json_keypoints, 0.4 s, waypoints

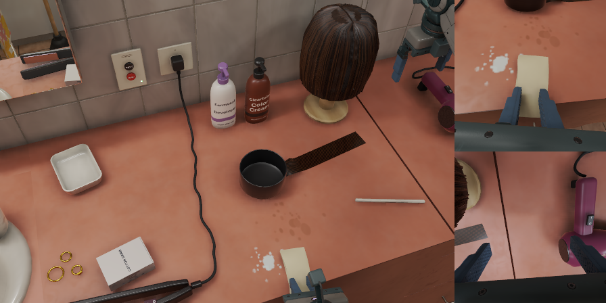R 725 -241 169, 0 0 -100, 0 -100 0, 110. L 376 200 17, 76 -13 -64, -18 -98 0, 24. Camera 43 469 947, 59 -20 -78, -32 -95 0
{"right": {"points": [724.8, -240.5, 288.8, 724.7, -175.6, 168.8, 724.7, -305.6, 168.8]}, "left": {"points": [285.0, 216.3, 93.0, 372.3, 178.8, 16.5, 379.9, 221.7, 16.7]}}

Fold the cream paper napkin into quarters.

{"right": {"points": [724.8, -240.2, 288.7, 724.7, -175.3, 168.6, 724.7, -305.3, 168.8]}, "left": {"points": [281.8, 225.1, 101.0, 367.8, 177.6, 28.2, 382.3, 221.8, 31.5]}}
